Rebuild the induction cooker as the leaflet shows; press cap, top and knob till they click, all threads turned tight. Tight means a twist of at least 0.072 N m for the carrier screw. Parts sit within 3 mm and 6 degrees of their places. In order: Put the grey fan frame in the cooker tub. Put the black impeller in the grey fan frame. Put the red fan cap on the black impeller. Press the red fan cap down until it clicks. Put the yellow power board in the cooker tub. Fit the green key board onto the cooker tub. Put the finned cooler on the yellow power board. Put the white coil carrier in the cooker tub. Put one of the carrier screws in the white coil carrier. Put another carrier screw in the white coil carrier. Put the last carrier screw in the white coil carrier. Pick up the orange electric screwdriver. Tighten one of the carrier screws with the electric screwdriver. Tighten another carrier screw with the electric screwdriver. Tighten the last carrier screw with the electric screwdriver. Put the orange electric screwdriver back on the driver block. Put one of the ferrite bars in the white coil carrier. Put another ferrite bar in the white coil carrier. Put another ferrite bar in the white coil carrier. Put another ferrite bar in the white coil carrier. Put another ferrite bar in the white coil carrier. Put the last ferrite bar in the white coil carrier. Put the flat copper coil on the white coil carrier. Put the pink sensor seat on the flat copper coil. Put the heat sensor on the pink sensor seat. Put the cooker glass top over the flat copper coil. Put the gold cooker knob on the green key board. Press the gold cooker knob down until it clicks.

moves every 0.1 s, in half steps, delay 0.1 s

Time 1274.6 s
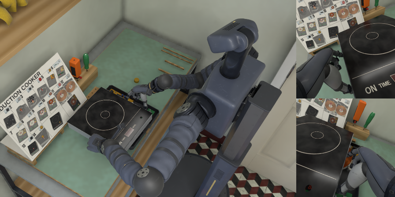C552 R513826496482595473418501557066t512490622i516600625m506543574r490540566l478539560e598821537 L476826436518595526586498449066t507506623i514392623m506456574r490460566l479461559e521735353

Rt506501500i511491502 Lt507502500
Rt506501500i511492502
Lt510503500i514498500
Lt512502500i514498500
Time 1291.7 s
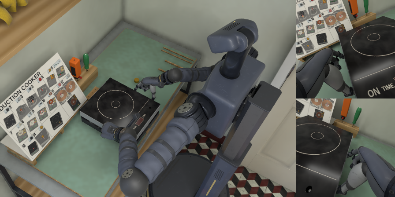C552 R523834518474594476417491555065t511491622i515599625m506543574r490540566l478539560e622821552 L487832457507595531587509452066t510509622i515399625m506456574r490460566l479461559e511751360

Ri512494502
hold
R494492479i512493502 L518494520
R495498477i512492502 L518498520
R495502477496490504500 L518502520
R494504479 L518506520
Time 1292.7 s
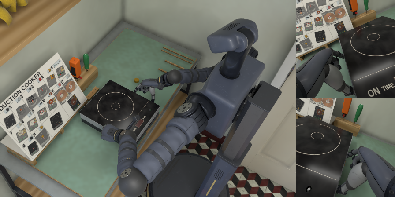C552 R523837518475594476417492555065t511491622i515599625m506543574r490540566l478539560e624821552 L487836457508595530587508452066t510509622i515399625m506456574r490460566l479461559e510752361

R494510479i511492502 L518506522
R494508479 Lt510500500
Li512505502
L517494524
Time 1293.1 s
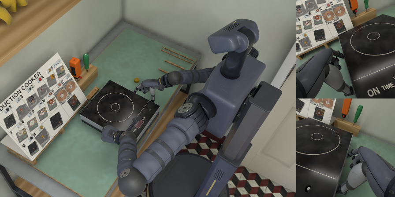C552 R523838518473593476417490555065t511491622i516599625m506543574r490540566l478539560e625821551 L487838457507595531587509452066t511509622i515399625m506456574r490460566l479461559e509753361

Lt509500501i511506502
hold
L517494524504510498500i511506502
Ri510492502 Li511506502
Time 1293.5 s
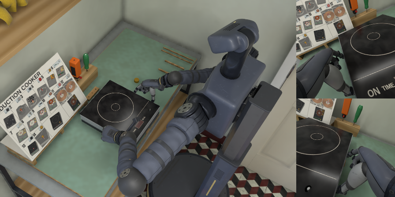C552 R523838518473593476417489555065t511491622i516599625m506543574r490540566l478539560e625822551 L487838457507595531587509452066t511509622i515399625m506456574r490460566l479461559e509754361

Li511507502
hold
hold
Ri509492502 Li511508502
hold
Li511509502
Li511509503
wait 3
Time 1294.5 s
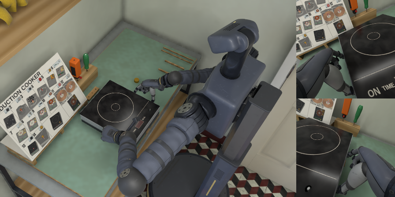C552 R523838518473593476417489554065t511491622i516599625m506543574r490540566l478539560e625822551 L487838457507595530587509452066t511509622i515400625m506456574r490460566l479461559e509754361

hold
hold
Li511508502
hold
Ri508492502
hold
hold
hold
Lt508499500
hold
hold
Li511509502
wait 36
Li512509503
hold
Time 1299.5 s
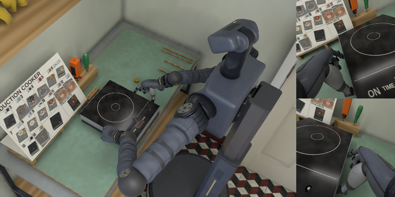C552 R523838517473593476417489554065t511491622i515599625m506543574r490540566l478539560e625821551 L487838457507595530587509452066t511510622i515400625m506456574r490460566l479461559e509754361

hold
hold
Li512508502
hold
Li512507502
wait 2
R494500479 L517488524i512507502
R496494479 L517484524
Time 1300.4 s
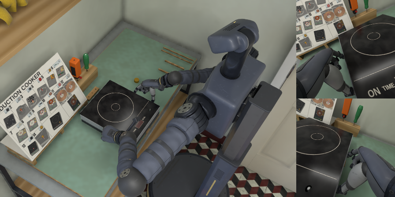C552 R523838517473593476417489554065t511491622i515599625m506543574r490540566l478539560e625821551 L487838457507595530587509452066t511509622i515400625m506456574r490460566l479461559e509754361

R496492479 L517482526
R498492482 L519484526
R498494482 L519490526506512499500
R496496481498494504500 L517496524i511506502
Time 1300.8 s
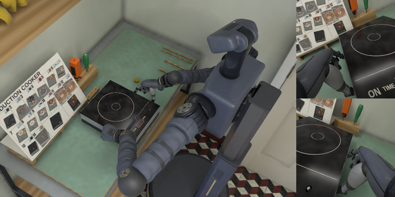C552 R523838518474594476417491554065t511491622i514598625m506543574r490540566l478539560e625822551 L487837457508595530587508452066t511510622i516401626m506456574r490460566l479461559e509753361

R496500479 L518500522
R494500479i510493502 L518502522
R496500481i511493502 L520500522i511505502
hold
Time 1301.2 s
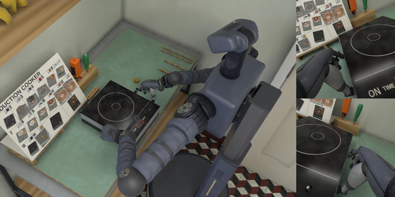C552 R523839518473594477417490555064t511491622i514598625m506543574r490540566l478539560e626822551 L487838458508595531587509451066t511510622i516401626m506456574r490460566l479461559e509754362

hold
Li512504501
Li512503501
Ri511493502 Li512502501
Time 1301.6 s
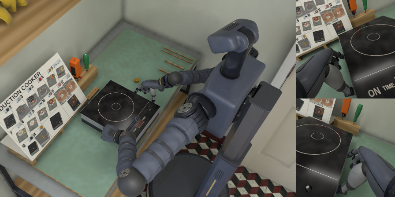C552 R523839518473593477417489555064t511491622i515598625m506543574r490540566l478539560e626822551 L487838458507595531587509451066t511509622i516400626m506456574r490460566l479461559e509754362

hold
hold
hold
Ri512493502
hold
Li512502501
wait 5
Li511502501
hold
hold
hold
Li511503501
hold
hold
Lt509500501i511504502
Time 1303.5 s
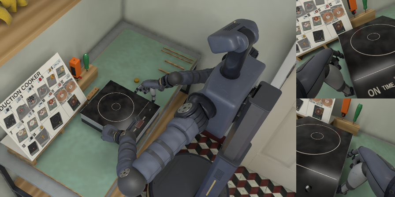C552 R524839518473593477417489555064t511491622i515598625m506543574r490540566l478539560e626822551 L487838458508595531587509451066t511509622i515399625m506456574r490460566l479461559e509754362

Li511505502
Li511506502
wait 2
Li511506502
hold
Li511507502
hold
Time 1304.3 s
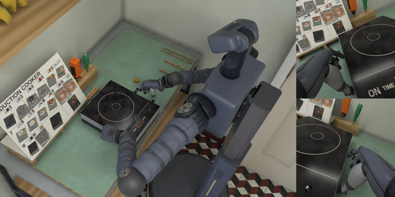C552 R524839518473593477417490555064t511491622i515598625m506543574r490540566l478539560e626822551 L487838458508595531587509451066t511509622i515400625m506456574r490460566l479461559e509754362

hold
Li510508502
hold
hold
Li510509502
hold
Lt508499500
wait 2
Ri511493502 Li510508503
Lt507498501
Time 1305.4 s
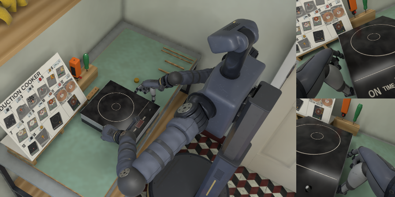C552 R524839518473593477417490555064t511491622i516598625m506543574r490540566l478539560e626822551 L487838458507595531587509451066t511510622i515401625m506456574r490460566l479461559e509754362

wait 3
Li511507502
Li511506502
hold
Li511505501
hold
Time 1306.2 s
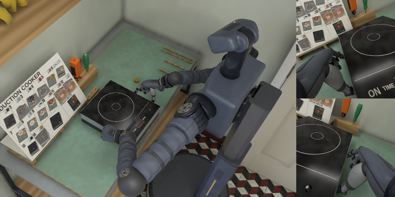C552 R524839518473593477417490555064t511491622i516598625m506543574r490540566l478539560e626822551 L487838458507595531587509451066t511509622i515401626m506456574r490460566l479461559e509754362

Lt508499500i511504501
Li511505502
Li511506502
Lt508499501
Li511507502
Ri510493502
Li511507502
Li511508502
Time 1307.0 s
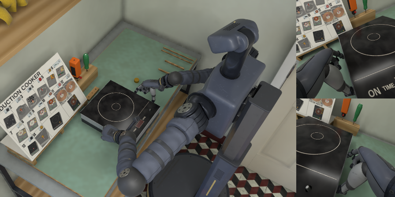C552 R524839518473593477417490555064t511491622i516598625m506543574r490540566l478539560e626822551 L487838458507595531587509451066t511509622i515400625m506456574r490460566l479461559e509754362

hold
Li510509503
hold
R498496484 L514496518
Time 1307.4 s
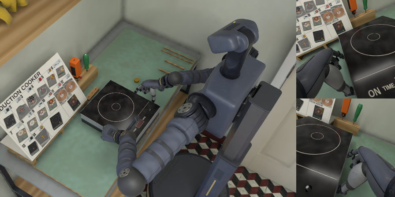C552 R524839518473593477417490555064t511491622i515598625m506543574r490540566l478539560e626822551 L487838458507595531587509451066t511509622i515401625m506456574r490460566l479461559e509754362

R503496492e504492515 L509496507
R510496503 L502496498i511507502
R515496512 L497496490i509506501
R518496516 L494496483i508505501
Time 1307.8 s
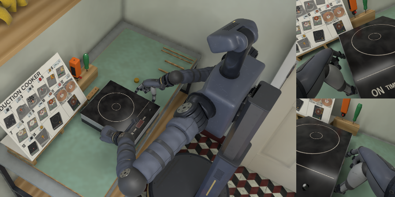C552 R524839519473593476417490554064t516491623i520597626m506543574r490540566l478539560e628821553 L486838457509595532586509450065t516509623i519402626m506456574r490460566l479461559e509753361

R518498520t498497501i502496501 L492496479t498502500i503503500
R514490522i496506499 L490488483t497503501i499500500
R507472511t498498500i492512497 L493470491t497503500i493491498
R498456504t499499500i492512497 L496454502i491489497
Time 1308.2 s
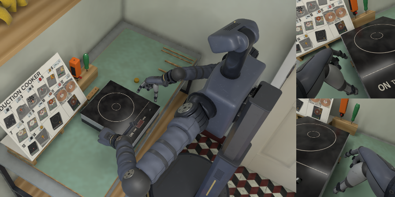C552 R528837523473593474415490552066t516488623i523596627m506543574r490540566l478539560e632818557 L485836453509594532585509448065t516511623i524406627m506456574r490460566l479461559e512749359

R492446497500500498500i494507498 L497446508498500500500i493491497
R477456493503500492500 L495456524494500499500i496496498
R451480486506500487500e410496492 L490484547488500499500
R432500482508502483500i500501500e395494482 L484506567484500498500i499499500
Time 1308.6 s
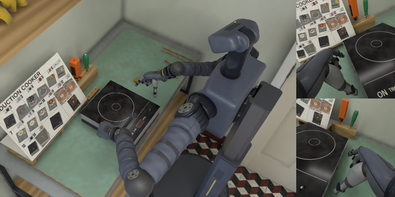C552 R525828522476594476415492552071t515488623i515605624m506543574r490540566l478539560e625818558 L484827456510595529585508448071t515512623i516395624m506456574r490460566l479461559e514746357

R426508479510502481500 L481514572484500498500
R438512483508500483500 L485514563486500498500
R459516487505500491500 L493518541490500499500e462532546
R481520494502500496500 L499522522
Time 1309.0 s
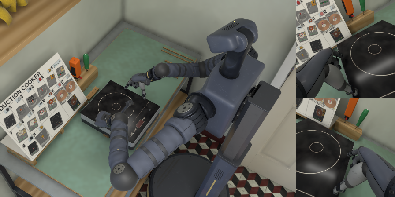C552 R511830519488598481415500553071t515488623i515605624m506543574r490540566l478539560e604816553 L480830469512597519585500447072t515512623i515394624m506456574r490460566l479461559e503759368

R494520497 L501520508
R500518500 L500520500
R502520500 L500518498
R502522500 L500520498
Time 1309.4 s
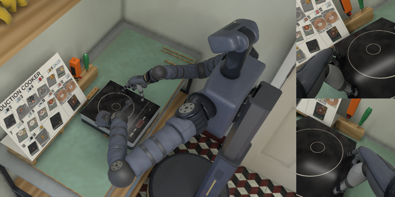C552 R509833518488598482415499553072t516487623i515605624m506543574r490540566l478539560e602816551 L480833471511598518585500447073t516513622i515394624m506456574r490460566l479461559e500761372

hold
R500522500t499501500
Ri500501500 Lt499498501
Rt498502501
Rt498503501i499501500 Li501500500
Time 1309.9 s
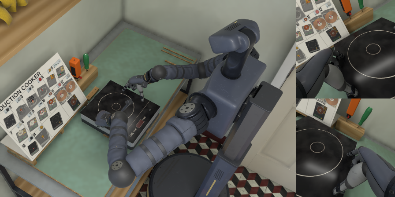C552 R509833518488598482415500553073t516486622i516605624m506543574r490540566l478539560e602816551 L480833471511598518585500447073t516513622i515394624m506456574r490460566l479461559e500761372

Lt499498500
Lt499497500
R502512500t498503501
R502494500 Li500501501
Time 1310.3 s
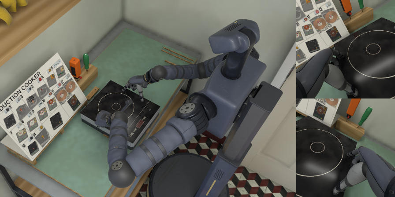C552 R509833518488598482415500553072t516487623i515605624m506543574r490540566l478539560e602816551 L480833471511598518585500447073t516513623i515394623m506456574r490460566l479461559e500761372

R500478502i500501500
R498466502 Lt498496501i500502501
R496470500t500498500i500501500 Lt498495501
R496484500t501498499 Lt498494501
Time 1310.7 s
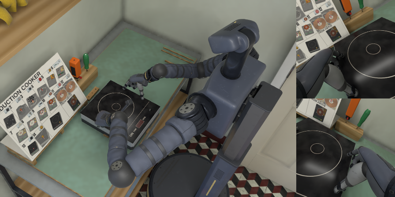C552 R510829518489598482415500553069t514490624i515606624m506543574r490540566l478539560e600816551 L480833471512598518585500447073t516514622i515394624m506456574r490460566l479461559e500761372

hold
hold
hold
L498520498500500502500i500503501
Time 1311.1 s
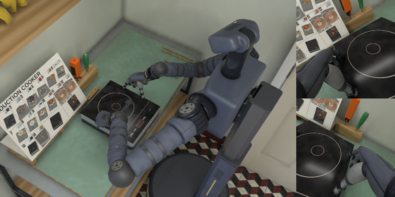C552 R510827518489598482415500553071t515488623i515604624m506543574r490540566l478539560e599815551 L480833471512598518585499447073t516513622i515393623m506456574r490460566l479461559e500761372

hold
R494504503
Lt497494501
Li500504501
hold
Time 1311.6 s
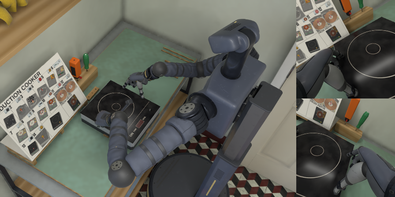C552 R509827518489598482415500553070t515488623i515604624m506543574r490540566l478539560e599815551 L480833471512598518585499447073t516513622i515393623m506456574r490460566l479461559e500761372

Lt497494501
L500520498
Li500505502
Lt497494501
hold
